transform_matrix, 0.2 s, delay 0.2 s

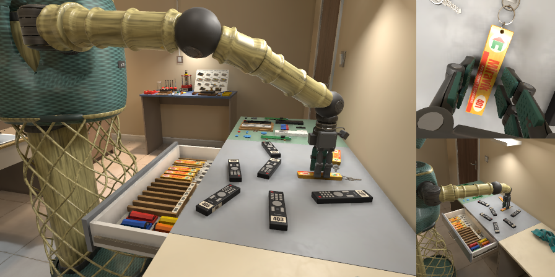R 967 -165 833, 0 0 -100, -2 -100 0, 43. Base. Camera 677 -1004 1214, -12 94 -31, 99 12 -1
matrix: 1.000 -0.025 0.001 0.967 -0.025 -1.000 0.000 -0.165 0.001 0.000 -1.000 0.833; gripper: 0.043
base: 0.000 0.000 0.000

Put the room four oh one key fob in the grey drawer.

matrix: 1.000 -0.024 0.004 0.967 -0.024 -1.000 -0.001 -0.165 0.004 0.001 -1.000 0.826
